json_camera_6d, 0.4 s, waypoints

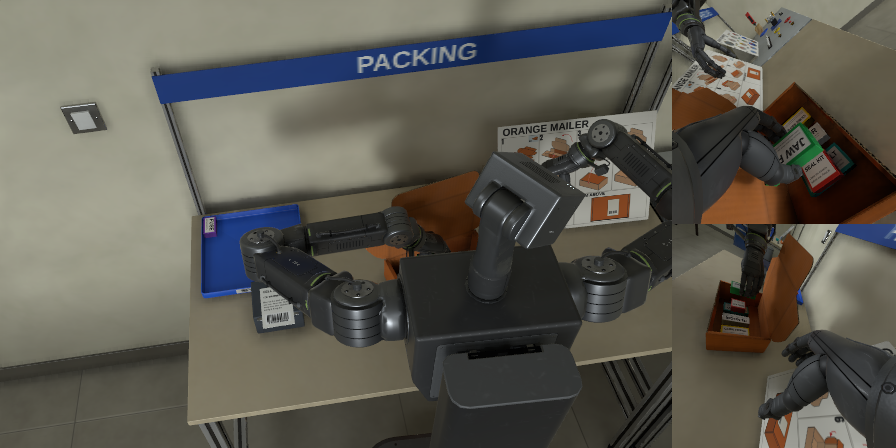R 522 -69 1512, 0 79 61, -97 -15 20, 70, tips 12 -2 105, 18 80 105, 3 81 106, -10 81 103, -23 80 90. L 233 101 1490, 4 65 76, -94 29 -20, 35, tips 12 -16 104, 18 -63 105, 3 -63 105, -11 -64 102, -23 -62 92. Base. Camera 1327, -5 -65 -76
{"right": {"position": [0.522, -0.069, 1.512], "rotation": [-0.249, 0.591, -0.767, -0.969, -0.154, 0.195], "gripper": 0.070, "thumb": [0.012, -0.002, 0.105], "index": [0.018, 0.080, 0.105], "middle": [0.003, 0.081, 0.106], "ring": [-0.010, 0.081, 0.103], "little": [-0.023, 0.080, 0.090]}, "left": {"position": [0.233, 0.101, 1.490], "rotation": [0.347, 0.701, -0.623, -0.937, 0.288, -0.197], "gripper": 0.035, "thumb": [0.012, -0.016, 0.104], "index": [0.018, -0.063, 0.105], "middle": [0.003, -0.063, 0.105], "ring": [-0.011, -0.064, 0.102], "little": [-0.023, -0.062, 0.092]}, "base": [0.000, 0.000, 0.000]}

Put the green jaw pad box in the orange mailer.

{"right": {"position": [0.523, -0.069, 1.513], "rotation": [-0.248, 0.591, -0.768, -0.969, -0.155, 0.194], "gripper": 0.070, "thumb": [0.012, -0.002, 0.105], "index": [0.018, 0.080, 0.105], "middle": [0.003, 0.080, 0.106], "ring": [-0.010, 0.081, 0.103], "little": [-0.023, 0.081, 0.089]}, "left": {"position": [0.338, 0.105, 1.539], "rotation": [0.351, 0.703, -0.619, -0.935, 0.298, -0.192], "gripper": 0.020, "thumb": [0.012, -0.030, 0.101], "index": [0.018, -0.055, 0.104], "middle": [0.004, -0.059, 0.104], "ring": [-0.010, -0.062, 0.102], "little": [-0.023, -0.061, 0.092]}, "base": [0.000, 0.000, 0.000]}
